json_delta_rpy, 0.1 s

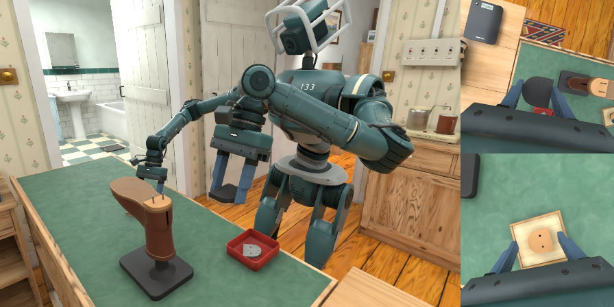R 506 -349 840, 34 15 -93, 36 -93 -1, 78. L 605 196 1099, 36 2 -93, 3 -100 -1, 54. Base. Camera 923 530 1335, -66 -68 -33, -72 70 0

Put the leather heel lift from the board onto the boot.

{"right": {"position": {"x": -0.1, "y": -0.4, "z": -7.4}, "rotation": {"roll": -0.1, "pitch": -0.2, "yaw": 0.5}, "grip": 0.69}, "left": {"grip": 0.40}}
